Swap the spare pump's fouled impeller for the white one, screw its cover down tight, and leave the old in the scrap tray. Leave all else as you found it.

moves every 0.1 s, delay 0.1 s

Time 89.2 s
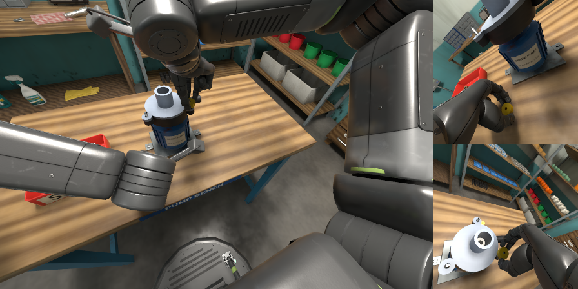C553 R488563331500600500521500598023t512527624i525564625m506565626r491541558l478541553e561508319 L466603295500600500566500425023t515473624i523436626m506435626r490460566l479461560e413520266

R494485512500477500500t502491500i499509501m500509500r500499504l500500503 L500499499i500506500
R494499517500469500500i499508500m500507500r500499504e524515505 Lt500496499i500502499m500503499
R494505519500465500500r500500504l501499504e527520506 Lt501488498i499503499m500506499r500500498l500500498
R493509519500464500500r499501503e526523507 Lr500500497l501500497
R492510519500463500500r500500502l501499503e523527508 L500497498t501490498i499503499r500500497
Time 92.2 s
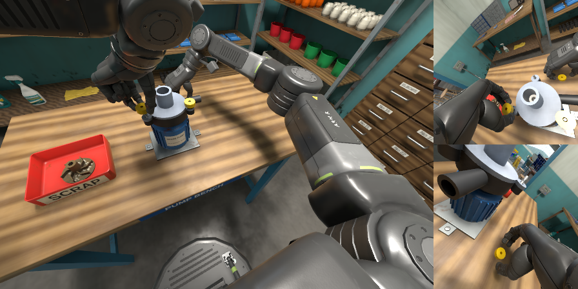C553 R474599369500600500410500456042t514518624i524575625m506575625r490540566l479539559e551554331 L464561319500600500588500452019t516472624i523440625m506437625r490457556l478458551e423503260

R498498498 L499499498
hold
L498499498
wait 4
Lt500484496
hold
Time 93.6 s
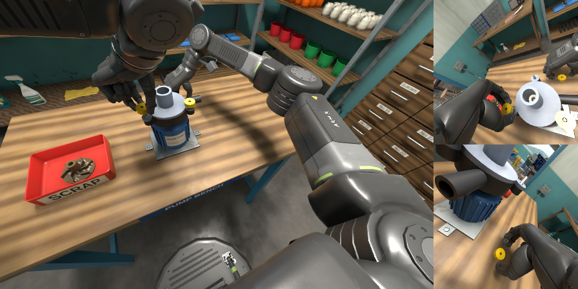C553 R473599369500600500410500456042t514518624i524575625m506575625r490540566l479539559e550554331 L464561320500600500588500452019t516472624i523440625m506437625r490457556l478458551e423503261

L500504499
L499504498
L499504498
L500504499
L500504499
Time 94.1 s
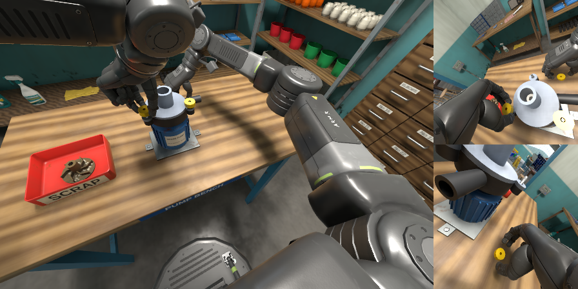C553 R473599369500600500410500456042t514518624i524575625m506575625r490540566l479539559e550554331 L464564320500600500588500452019t516472624i523440625m506437625r490457556l478458551e423505262

hold
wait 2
Rt501501500m500499500 Lt500492498i500503499m500505498
Rt501506499i500498500m500497499r500500499 L500499498500499501500t500501500i500501500m500501500
Rt500502500i500499500m500498500r499500500 Li500499500m500499500
Rt500503500 L500499501500500500500t500502500i500498500m500499500
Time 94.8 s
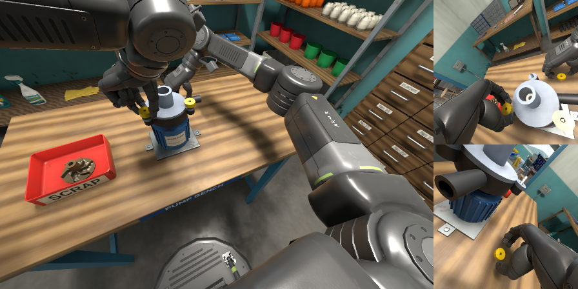C553 R473599369500600500410500456038t515521624i524574625m506573625r490540566l479539559e550554331 L465564320500600500588500453021t516473624i524439626m506436625r490457556l478458551e423505262

Rt500507499i500496500m500496499r500500498l500500498 L502499512t500502500i500498500m500498500
Rt500499500i500501500m500499500r500500501l500499500 L501498518t500503500i500497500m500497500
Rt500505499i500497500m500497499r500500499l500500499 L486499496t500502500i500496500r500501501l500500501e489498493
Rt500497501i500500501m500502501r500500501l500500501 L473499466t499500500i500496500r500502504l501502503
L487498456t500499500i500497500l501502505
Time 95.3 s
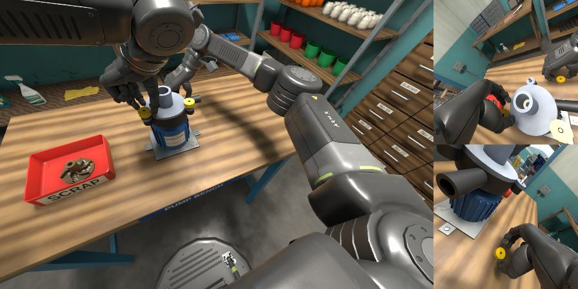C553 R473599369500600500410500456032t515525624i524572625m506570625r490540565l479539559e550554331 L462564321500600500588500453031t520479625i524434625m506433625r490458556l478458551e424506262

L512498469t494492499
L533499508r500500502l500501503
Rt500499500 L534500540m501499500r500500502l500500503
L511500547l500500502
L488500530i500508499r500500502l501500502
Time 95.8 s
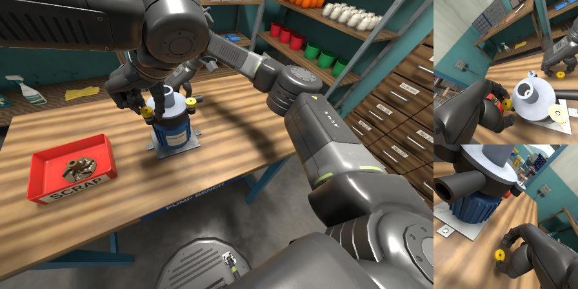C553 R473599369500600500410500456036t515522624i524572626m506572626r490540566l479539559e551554332 L469564322500600500589500454033t515475624i524429626m506425627r490459561l478461557e427505263

L467499490501501500500i500501500m500504499r500500502
L465498458m500501500r500500502
L490498452r500500502l500500501
L514499467
L534499507t496495499
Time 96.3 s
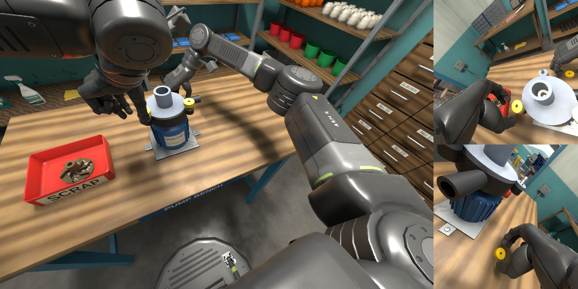C553 R473599369500600500410500456036t515521624i524572626m506572626r490540566l479539559e551554332 L460564313500600501588500452030t516477625i524432626m507432625r490459564l479461559e417505258

L534500540t499499500r500501501
L511500547
L487501530i500508498e498507504
L467499490i500502499m500504499e471497485
L466498458m500501500e460491473
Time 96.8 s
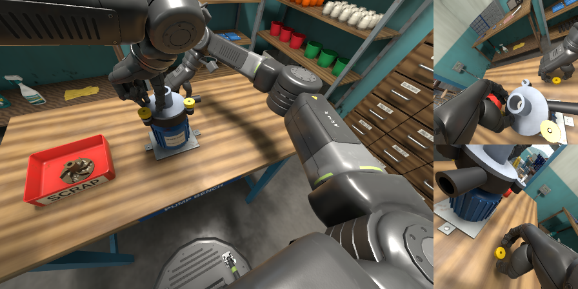C553 R473599369500600500410500456036t515521624i524572626m506572626r490540566l479539559e550554331 L464564326499600499588500453028t514475624i523432625m507431626r490460566l479461559e426507264

L490498451
L513499467t491493499
L533499508t496495499
L534500540t499498500
L512500547t499499500i501502500
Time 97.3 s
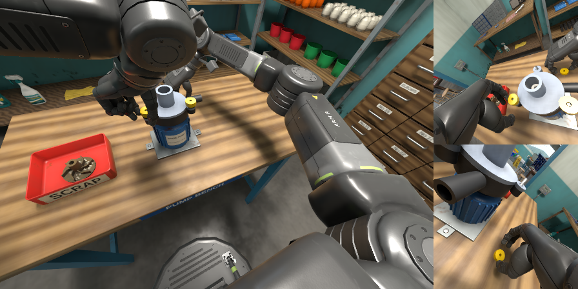C553 R474599369500600500410500456036t515521624i524572626m506572626r490540566l479539559e551554332 L466564316499600501588501453032t515475624i523424626m507432626r490460566l479461559e422504261

L488501530i500507499e499507505
L467499490i500501500m500504499e471497485
L465498458m500501499e459491473
L490499451e477491481
L514499467t491493499
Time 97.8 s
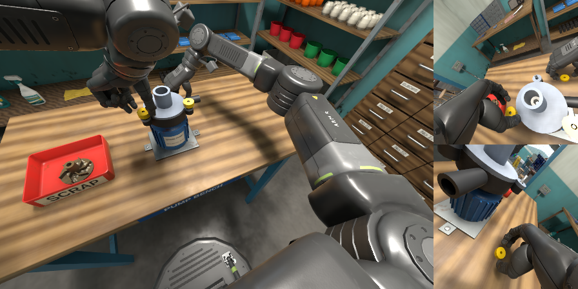C553 R473599369500600500410500456036t515521624i524572626m506572626r490540566l479539559e550554331 L459564315500600501588500453032t518479625i524432625m507432625r490460566l479461559e416505258

L534499508t496495499m500499500
L534500541t498499499
L511501547t498500500
L487501530i501508499
L467499491i500502500m500504500e470498485
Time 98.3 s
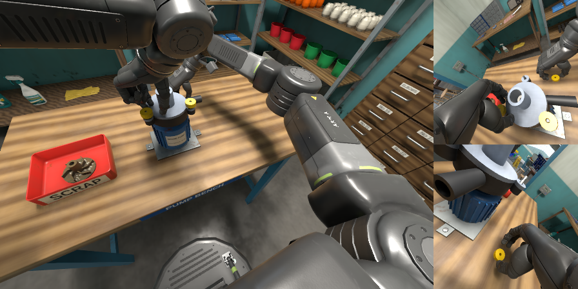C553 R473600369500600500410500456036t515521624i524572626m506572626r490540566l479539559e550554331 L468565325499600500588500453029t515475624i524431625m506430625r490460566l479461559e428507265

L466498458e461490473
L490498451i500499500
L514499466
L533499508t496495499
L534500540t499498500
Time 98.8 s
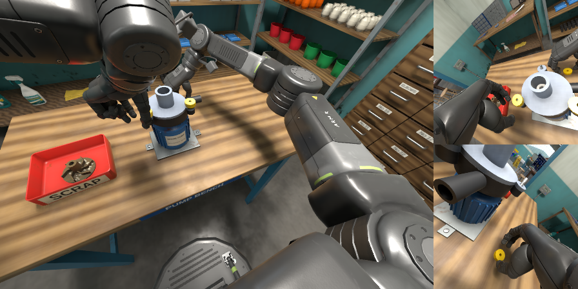C553 R473599370500600500410500456036t515521624i524572626m506572626r490540566l479539559e551554332 L465564314499600500588501453030t515475624i523429626m506432626r490460566l479461559e422504261

L511500546t500499500
L488501528i500508499e498507504
L469499491i500502500m500504498e472497485
L468498461e463491475
L490497456
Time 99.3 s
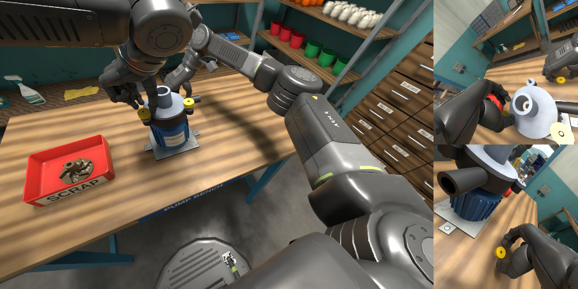C553 R473599369500600500410500456036t515521624i524572626m506572626r490540566l479539559e550554331 L462564322500600500588500452029t522476625i524432625m506432625r490460566l479461559e423506262

L513499469t488497500m500499501
R501499497 L529499504t490494499m500499501
R504501499 L530500535t497499499
R504503500 L510500544t499499500
R503505501 L489500529t501500500i500508499
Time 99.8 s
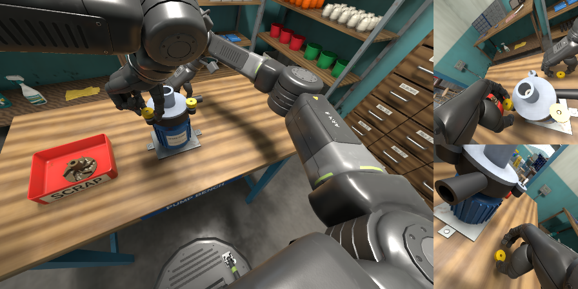C553 R474599369500600500410500456036t515521624i524572626m506572626r490540566l479539559e552554332 L468565321499600500588501453032t514474624i524429626m505426627r490460566l479461559e426505264

R501505499 L471499493i500502500m501504499e475498487
R499505497 L469498462i499500500m500501499e464491475
R498504496 L491498455i500499500e480489481
R499503497 L511499467499496501500t490496500
L517499498500476500500t491494499e530505519
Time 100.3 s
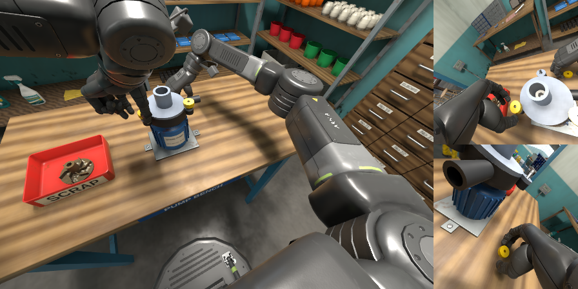C553 R474602369500600500410500456036t515521624i524572626m506572626r490540566l479539559e552556331 L461564314500600501588500453030t518477625i523432625m506432625r490460566l479461559e418504258

Re498498500 L510501521499457500500t497498500
L503502523499463500500t498500500
hold
L499498498501497500500
L498498496
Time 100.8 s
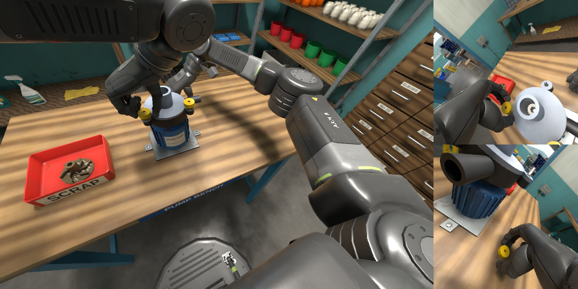C553 R474603369500600500410500456036t515521624i524572626m506572626r490540566l479539559e551555331 L464565319500600499600500494028t515475625i524432625m506432625r490460566l479461559e431507266

hold
L500500500500501500500t500494500i500505500m500504501
L500500501500502500500
L500499500500503500500t500494500i500505500m500505500
L499499499500504500500t501500500i500501500
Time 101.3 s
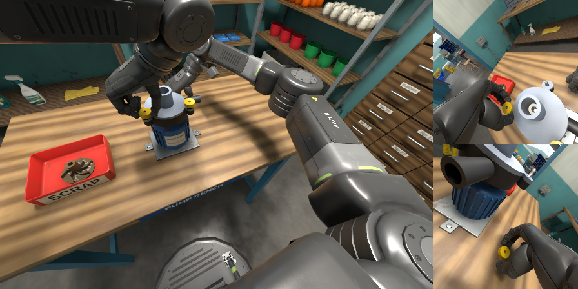C553 R474603369500600500410500456036t515521624i524572626m506572626r490540566l479539559e551555331 L464565319500600500600500493022t514472625i524435626m506435626r490460566l479461559e431507266

L499499499500507500500t502489497i499505499m500505498l500500499
L500499499500512500500t503480493i499509497m500509496r500500497l501500497
L500499499500519500500t502476491i498511496m500510495e492489489
L500498499501527500500t502476491i498511496m500511495r500500497l501499497
L499498499501532499500t501475491i498512496m500511495r500500497l501500498
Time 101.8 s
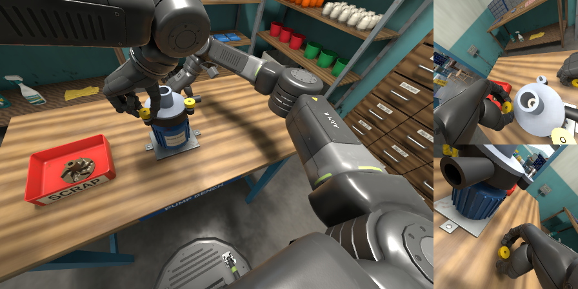C553 R474603369500600500410500456036t515521624i524572626m506572626r490540566l479539559e552555331 L465565319499600500596500472018t516470624i523436625m506437625r490460563l479461557e429506265

L500498499500534499500i499513496l500500498e474499487
L500498500500529500500t497476491m500510496r500500497l500500498
L500499499500493500500t494475491m500508497l500500498
Lr500499497l500499498
Lt492475490l500499498
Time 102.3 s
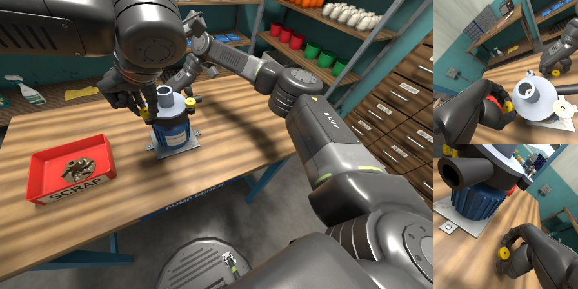C553 R474603369500600500410500456036t515521624i524572626m506572626r490540566l479539559e552555332 L465565319500600500586500450017t520470624i524436625m505438624r490460559l479460553e421504260

hold
L499499499501501500500t495476491m500510496r500499499l500499499
Rt500504500i500494500m500496500 Lt496483494i498509497m500507497
R500498499500499500500t500505500i500493500m500495500 L499499499500500500500t499495498i500503499m500502499
Rt500505500i500493499m500494500 Lt500501500i500499500m500499500r500501501l500501501
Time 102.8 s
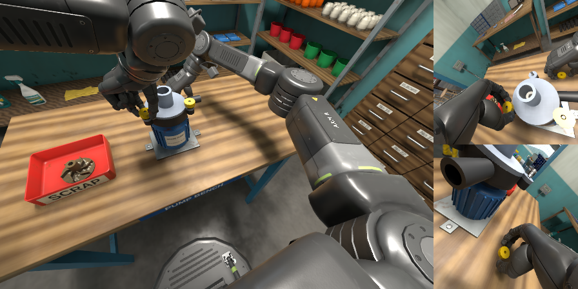C553 R474603369500600500410500456032t515523624i524569626m506571626r490540566l479539559e551555332 L464565319500600500588500453018t518470624i524436625m505437625r490459557l478459552e423504261

Rt500505500i500493499m500494500 Lt500501500i500498500m500498500
R500499498500501500500t500504500i500494500m500494500 L500496499500501500500t499501500i500498500m500497500
Rt500501500i500495500m500494500 L500481498t499501500i500497500m500497500
R500499499500500500500t500504499i499499500m500498499 L499466494501502500500t498506500i500494500m500494500r500500501l501500501
Rt501511497i499498499m500497498r500500498l500500498 L498457482501508500500t498510500i500491500m501491500r500500503l501501502
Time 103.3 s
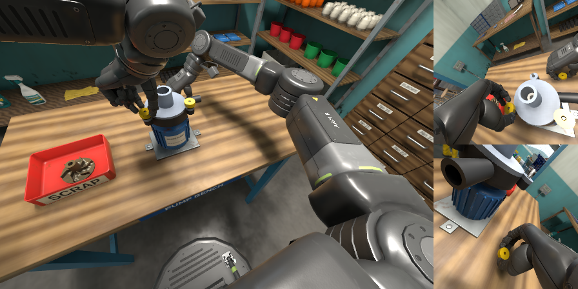C553 R474603369500600500410500456021t515526625i524561626m506563626r490540566l479539559e552555331 L464559318500600500588500452027t518474624i524431625m505433625r490460558l478460553e423502259

R499499498t502518495i499496498m500495497r500500497l501500497 L497457470500514500500t498508500r500501504l501502503
Ri499494497m500493497 L496461461500519500500m501495500l500501505
R499495498i499492497m500491496r500500497l501501497 L496466459500520500500t499501500r500500502e473487466
R500482499t501515496r500500497 L497474464500518500500r500500502
R500466499l500500498 L498481474500513500500r500500502l500500502
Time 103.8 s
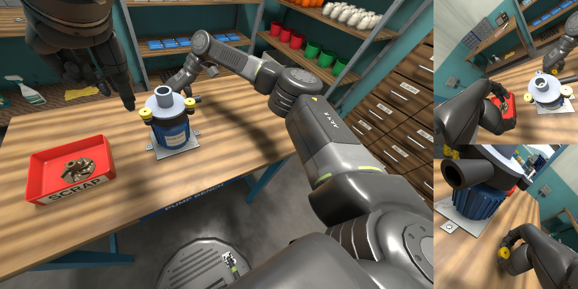C553 R474601369500600500410500456019t516529624i524561625m506564625r490540561l479540555e551554332 L463541302500600501571501429042t516482624i524424625m506425625r491460563l478461558e412495244

R499454498501501500500r500500497l500500498 L499491486500507500500r500500502
R498449495 L499496495
R497447489500501500500m499491497r500501497l500501498e500473499 Lr499499501
R495448482500502500500e503473498 L500499499r499499501
R493452475500505500500e507475498
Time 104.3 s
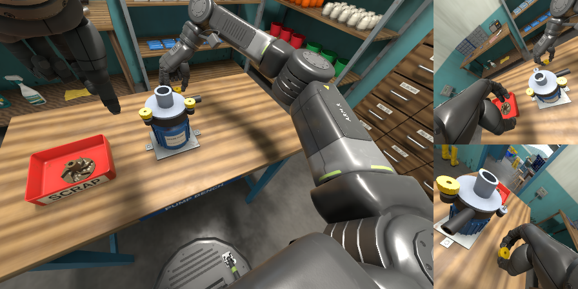C553 R473577365500600500410500457019t516529624i524561625m506564625r490541558l478541552e552543331 L463539299500600501566501425042t516482624i524424625m506425625r490460565l478461560e410494242

R490455470500508500500r500501499l500501499 Lr500500501
R489459466500509500500
R488463465500508500500
R489472467499507500500t500516496r499501499
R491484472499506500500
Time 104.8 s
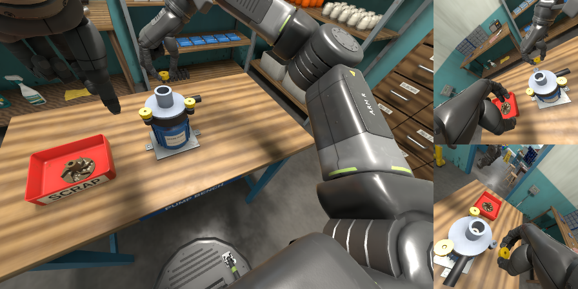C553 R468559352500600501405500468019t516529624i524561625m506564625r490542557l478542551e556535330 L463539299500600501566501425042t516482624i524424625m506425625r490460566l478461560e410495242

R495500482500504500500
R497510491e505502500
R499511497
hold
hold
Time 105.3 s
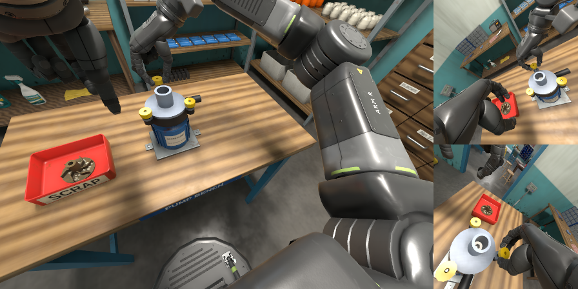C553 R466560346500600500404500473019t515529624i524561625m506564625r490542556l478542551e558533329 L463539299500600501566501425042t516482624i524424625m506425625r490460566l478461560e410495242

hold
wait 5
R501499498
hold
R501501498499500500500
R501503498
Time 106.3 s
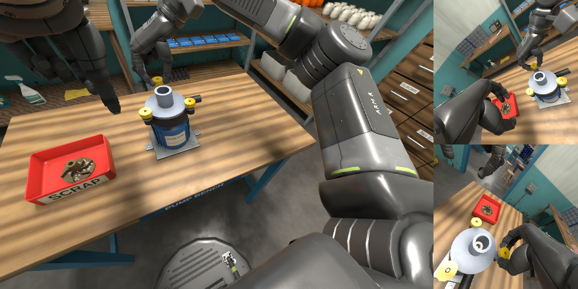C553 R467561345500600500404500473019t515529624i524561625m506564625r490542556l478542551e559533329 L463539299500600501566501425042t516482624i524424625m506425625r490460566l478461560e410495242

R500505498
R500505499
R500505499
R500505499
R500504498
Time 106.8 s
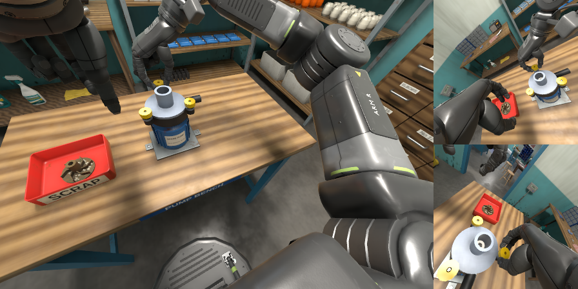C553 R467563345500600499404500473018t515529624i524561625m506564625r490542556l478542551e559535330 L463539299500600501566501425042t516482624i524424625m506425625r490460566l478461560e410495242

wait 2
Rt502512497i499496499m500493498
Rt501504499i500499500m500498499
Rt500499500i500501500m500501500
R499500501t500499500i500501500m500501500
R492500512t500498500i500502500m500502500
R486499518t500498500i500502500m500502500
